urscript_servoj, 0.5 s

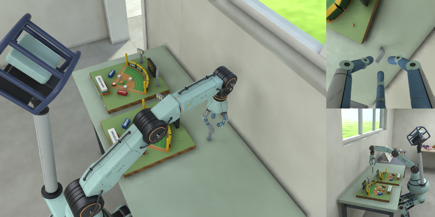R joints 4 36 38 2 97 11, 599 -40 141, -6 2 -100, 96 -26 -6, 39, tips 0 -28 146, 23 14 146, -24 14 146. Torso joints 109. Base. Camera -93 -579 1154, 41 54 -74, 79 -61 -1
servoj([0.0768, 0.6323, 0.6632, 0.0285, 1.6935, 0.1938])
rq_move(184)
set_thumb([0.000, -0.028, 0.146])
set_index([0.023, 0.014, 0.146])
set_middle([-0.024, 0.014, 0.146])
set_torso([0.109])
set_base([0.000, 0.000, 0.0000])

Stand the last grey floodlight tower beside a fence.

servoj([0.0769, 0.6188, 0.7283, 0.0297, 1.6409, 0.1925])
set_index([0.023, 0.013, 0.146])
